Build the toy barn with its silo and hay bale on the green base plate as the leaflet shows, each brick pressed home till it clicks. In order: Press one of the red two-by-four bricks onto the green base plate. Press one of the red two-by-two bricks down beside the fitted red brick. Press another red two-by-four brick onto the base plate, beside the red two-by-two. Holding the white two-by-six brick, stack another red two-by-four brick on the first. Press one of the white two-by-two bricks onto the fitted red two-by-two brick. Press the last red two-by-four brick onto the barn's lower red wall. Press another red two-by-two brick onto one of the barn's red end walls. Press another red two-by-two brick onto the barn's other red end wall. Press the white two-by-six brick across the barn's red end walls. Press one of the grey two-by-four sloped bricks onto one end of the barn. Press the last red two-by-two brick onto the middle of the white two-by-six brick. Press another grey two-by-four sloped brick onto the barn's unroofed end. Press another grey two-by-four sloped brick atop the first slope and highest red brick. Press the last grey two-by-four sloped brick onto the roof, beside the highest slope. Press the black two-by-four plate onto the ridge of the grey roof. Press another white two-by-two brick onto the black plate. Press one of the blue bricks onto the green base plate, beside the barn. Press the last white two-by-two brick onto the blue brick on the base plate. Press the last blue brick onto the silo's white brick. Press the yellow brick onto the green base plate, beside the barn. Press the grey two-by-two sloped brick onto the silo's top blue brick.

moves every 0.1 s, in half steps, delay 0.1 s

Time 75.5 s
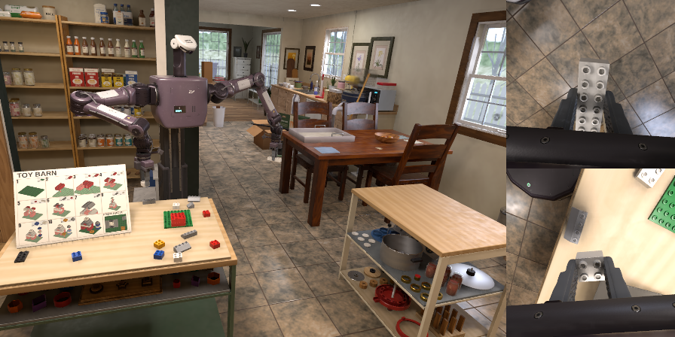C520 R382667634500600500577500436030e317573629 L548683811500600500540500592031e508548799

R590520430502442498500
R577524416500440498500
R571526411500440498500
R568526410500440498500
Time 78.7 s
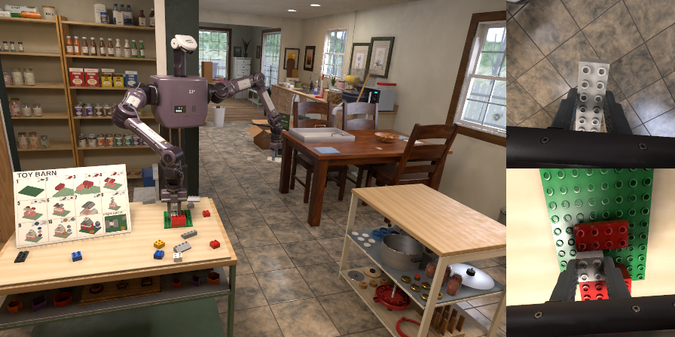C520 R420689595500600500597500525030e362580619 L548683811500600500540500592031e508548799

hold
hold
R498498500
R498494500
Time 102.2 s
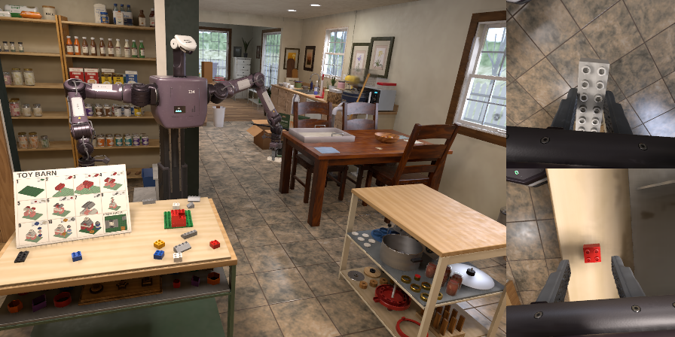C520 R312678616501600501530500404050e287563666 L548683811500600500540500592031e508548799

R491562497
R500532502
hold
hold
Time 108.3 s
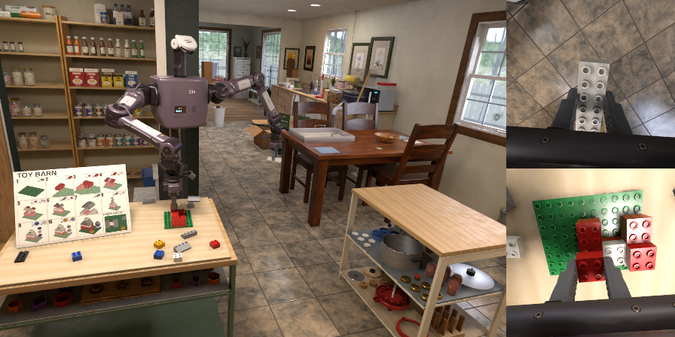C520 R418681602500600500525500403030e353580619 L548683811500600500540500592031e508548799

R498510498500502500500
R498510498
R498506500
R498504502
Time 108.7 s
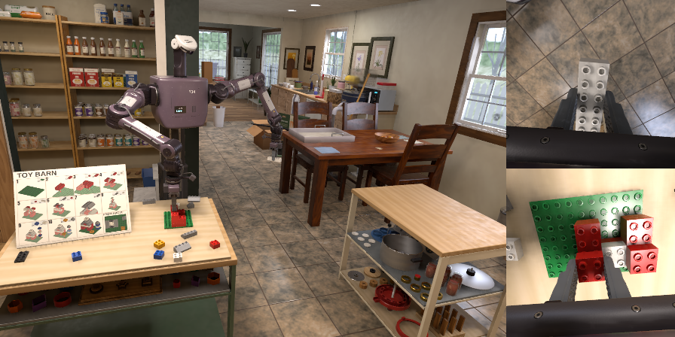C520 R418683602500600500524500403030e354581619 L548683811500600500540500592031e508548799

hold
R498504500
R498506500
R496510501
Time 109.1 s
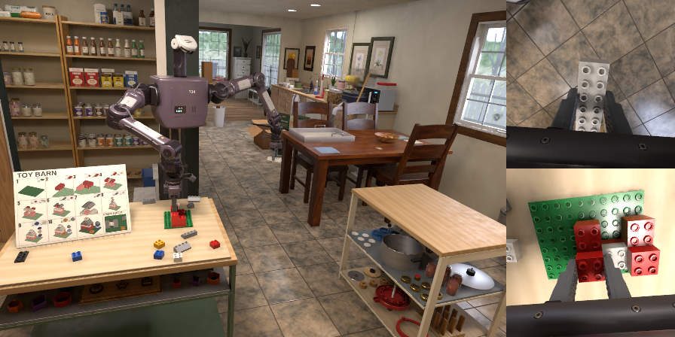C520 R418684602500600500524500403030e354582619 L548683811500600500540500592031e508548799

R496514501
R496518501
R496516501
R496516501
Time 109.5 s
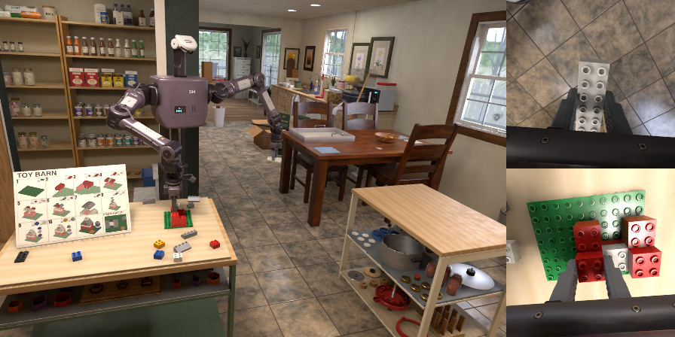C520 R418685602500600500524500403030e355582620 L548683811500600500540500592031e508548799

hold
hold
R496510501
R496504501498500500513
R496502501
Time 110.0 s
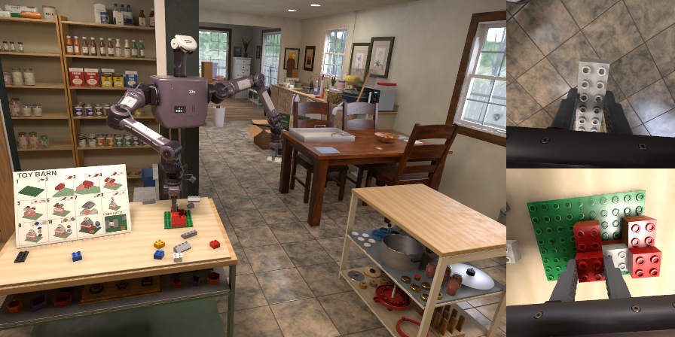C520 R418685602500600501524501403030e354582620 L548683811500600500540500592031e508548799

hold
hold
hold
hold
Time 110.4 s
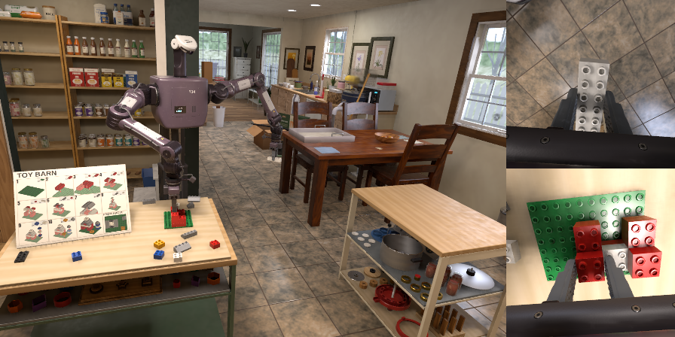C520 R418685602500600500524500403043e354583620 L548683811500600500540500592031e508548799

R498494500
R498472500
R498450500
R496444501
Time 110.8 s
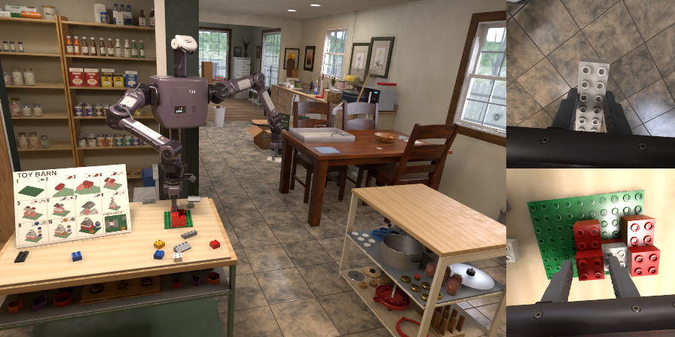C520 R418681602500600500524500403043e353580619 L548683811500600500540500592031e508548799

R496450503
R498470500
R496490501
hold
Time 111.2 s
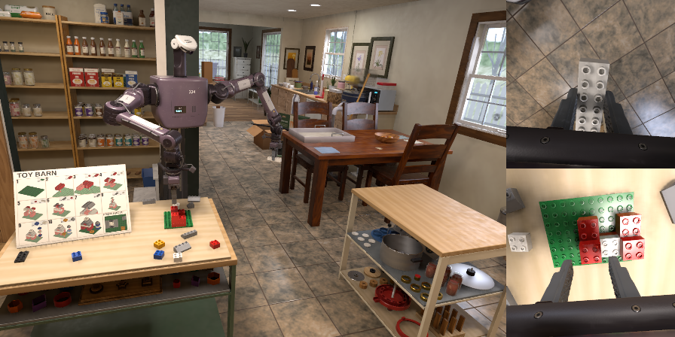C520 R418672602500600500524500403043e351577619 L548683811500600500540500592031e508548799

hold
hold
B500501497
B499504493
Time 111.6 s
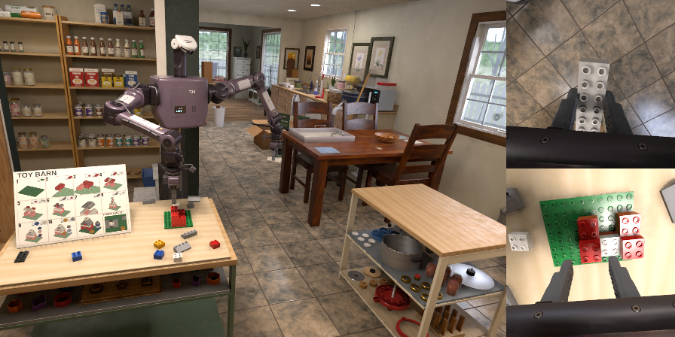C520 R418672602500600500524500403043e351577619 L548683810500600500540500592031e508548799

B498507488
B498510484
B498512479
B497515474
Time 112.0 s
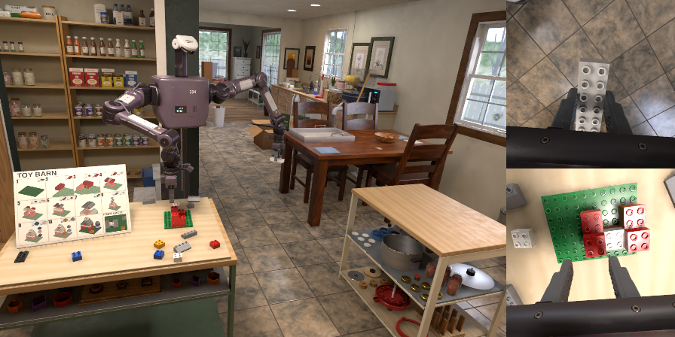C520 R414672604500600500519500402043e348577624 L555683806500600500544500590031e514548796

B496518470
B496520465
B496522461
B495525457
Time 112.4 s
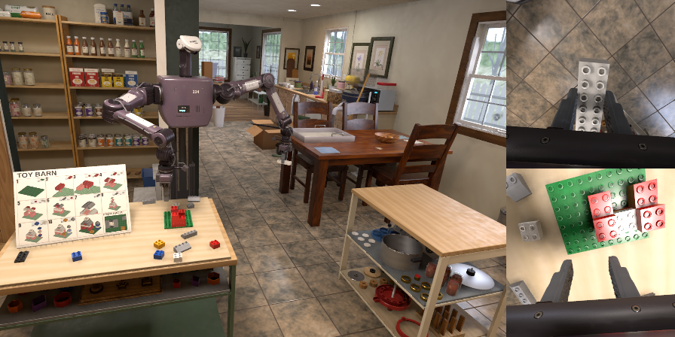C520 R407672609500600500508500400043e343577636 L568683794500600500554500584031e527548789

B495528452
B495530448
B495532445
B494534442
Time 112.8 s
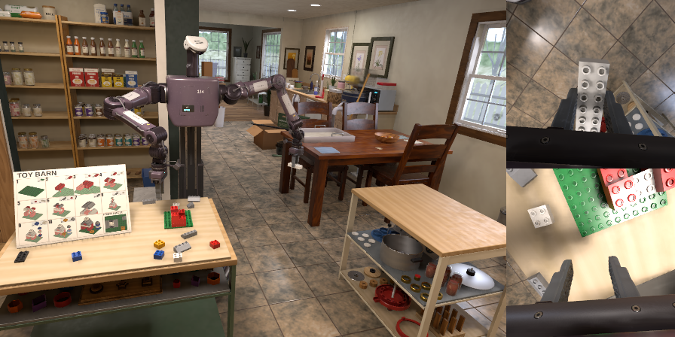C520 R397672617500600500493500400043e338577654 L585683775500600500566500575031e544548776

B494536438
B494537435
B494539432
R498500500 B493541429
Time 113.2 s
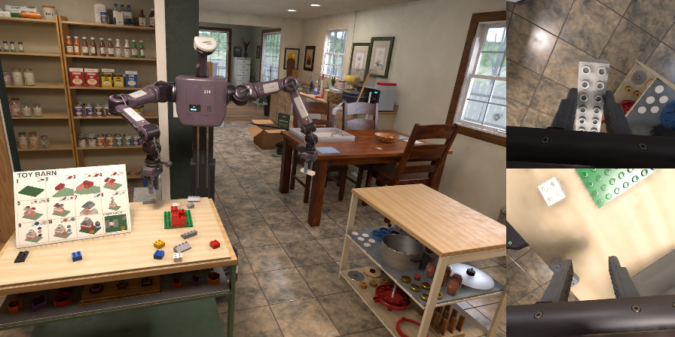C520 R386672630500600500473500404043e336577678 L602683746500600500580500560031e562548756

B493542426
B493544424
B493545423
B493546421
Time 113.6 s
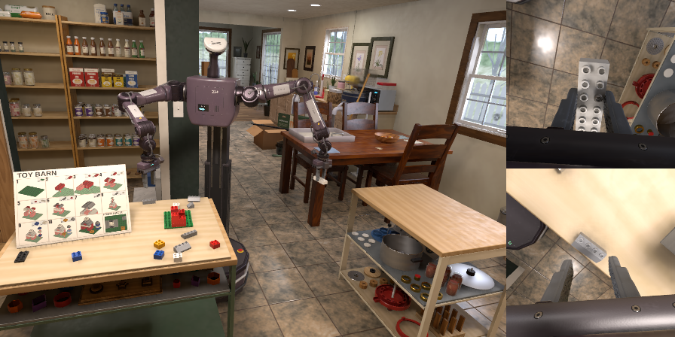C520 R376672647500600500451500413043e339577705 L614683710500600500592500540031e577548729

B493547419
B493548418
B493548417
B493548416
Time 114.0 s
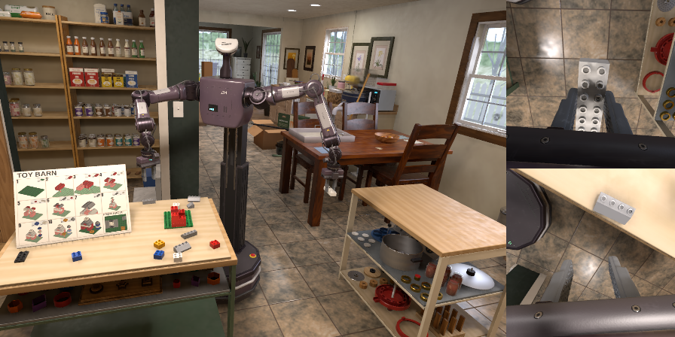C520 R372672668500600500430500428043e350577733 L617683668500600500599500515031e586548696

B493549415
B493549416
B493548416
B493548416
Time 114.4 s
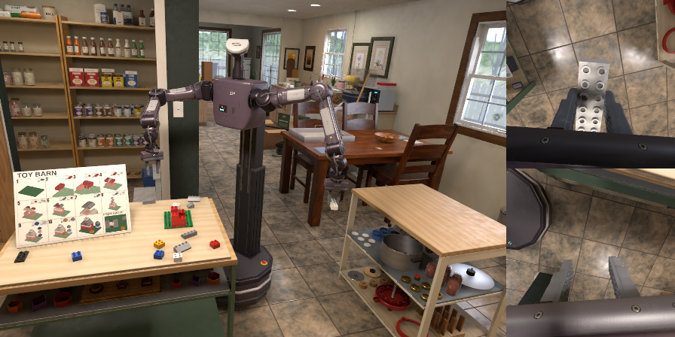C520 R372672690500600500414500449043e369577758 L609683625500600500599500489031e586548660

B493548417
B493548418
B493547419
B493546420
